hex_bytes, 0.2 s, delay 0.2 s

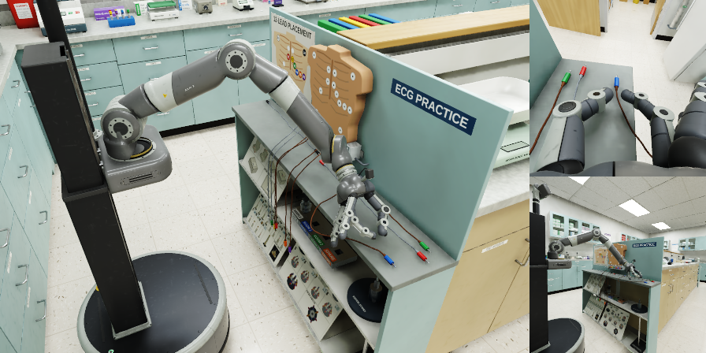R 296 752 827, 34 50 -80, -90 -6 -43, 12, tips 0 -20 175, 30 124 158, 0 16 176, -30 122 159. Base. Camera 1580, -1 56 83, 100 2 0

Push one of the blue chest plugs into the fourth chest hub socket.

7D67FB913800800800E3C8007C381680081C7EC80084681B80082A7E6800800800
